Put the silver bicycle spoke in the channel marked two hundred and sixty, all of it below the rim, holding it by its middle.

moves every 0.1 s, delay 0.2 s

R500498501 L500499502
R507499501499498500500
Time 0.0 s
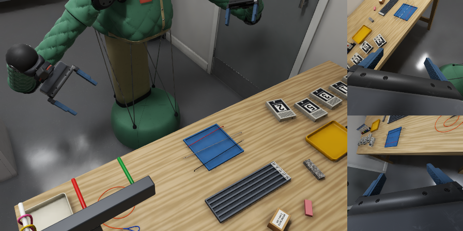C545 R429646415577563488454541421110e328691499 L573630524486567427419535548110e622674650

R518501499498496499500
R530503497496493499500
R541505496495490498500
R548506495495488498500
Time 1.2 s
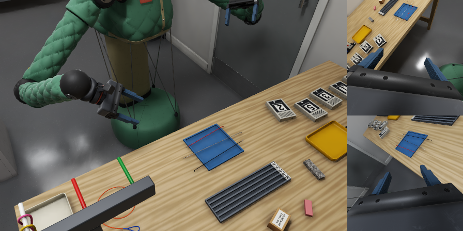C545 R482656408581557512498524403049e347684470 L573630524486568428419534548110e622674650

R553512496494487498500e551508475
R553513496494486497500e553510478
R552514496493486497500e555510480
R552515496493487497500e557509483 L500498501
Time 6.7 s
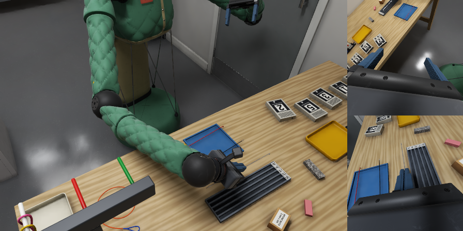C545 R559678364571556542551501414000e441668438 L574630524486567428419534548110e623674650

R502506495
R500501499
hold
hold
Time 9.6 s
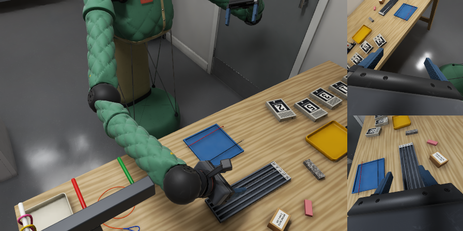C545 R543664350572556541550499413070e436657432 L574630524486567428419534548110e623674650

R491492496
R496495500
hold
hold
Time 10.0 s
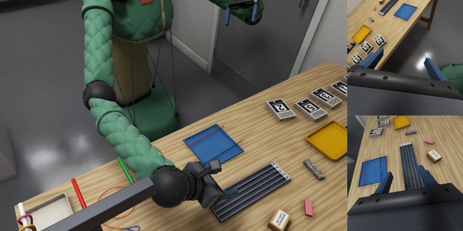C545 R538661347572556541550500413070e434655431 L574630524486567428419534548110e623674650

hold
hold
hold
R501498503
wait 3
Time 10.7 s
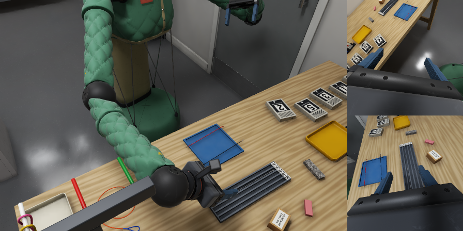C545 R539661348572556541550499413070e434655431 L574630524486567428419534548110e623674650

hold
hold
hold
hold
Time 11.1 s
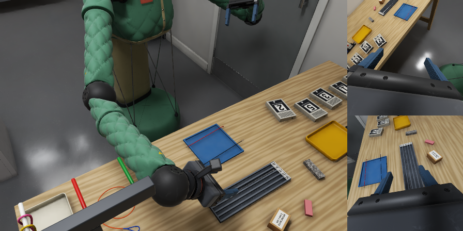C545 R539661347572556541550500413070e434655431 L574630524486567428419534548110e623674650

hold
hold
hold
hold
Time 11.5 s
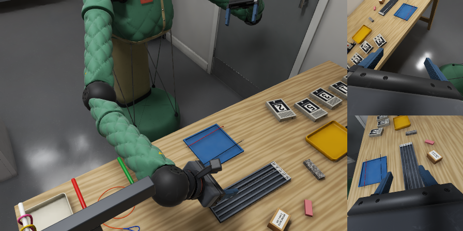C545 R539661347572556541550500413070e434655431 L574630524486567428419534548110e623674650

done
